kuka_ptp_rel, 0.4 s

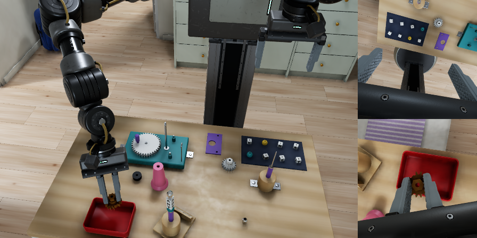R joints 91 40 -112 81 -41 -6 -70, 693 -311 867, 47 18 -87, 36 -93 0, 21. L joints 151 3 -137 110 -31 45 -164, 450 84 1140, 0 0 -100, 0 -100 0, 110. Torso joints 715. Base. Camera 1091 -86 1554, -71 -9 -70, -12 99 0

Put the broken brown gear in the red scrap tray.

R: PTP_REL {A1 -0.23, A2 -2.70, A3 -1.59, A4 -4.96, A5 0.27, A6 0.22, A7 3.75}
R: GRIP(10.9)
L: PTP_REL {A1 0.15, A2 -0.01, A3 0.04, A4 -0.11, A5 -0.04, A6 0.24, A7 -0.03}
SET_torso({t1 -1.4})
